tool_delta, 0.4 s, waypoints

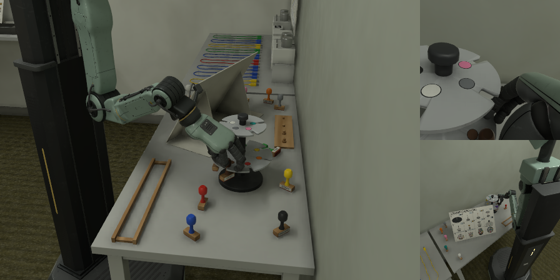R 45 616 1024, 21 94 28, 79 0 -61, 56, tips 20 20 148, 31 93 150, 8 99 150, -13 49 80. Base. Camera 728, 0 47 88, 100 0 0

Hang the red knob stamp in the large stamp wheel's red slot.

R477498463501500498497t500500500i500500500m500495500r500500500 B500500500
